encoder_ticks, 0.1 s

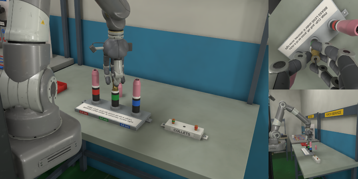R joints -37 13 -26 119 -8 58 -64, 487 107 151, 0 0 -100, 56 83 0, 15, tips 0 -15 175, 30 4 174, 0 24 180, -30 2 174. Torso joints 717. Camera -243 -601 570, 70 58 -41, 65 -76 3
1622,2193,1755,3403,1953,2709,1321,15,0,-15,175,30,4,174,0,24,180,-30,2,174,717

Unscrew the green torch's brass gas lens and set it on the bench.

1638,2193,1773,3400,1949,2709,1036,0,0,-1,169,30,3,174,0,3,173,-30,2,174,716
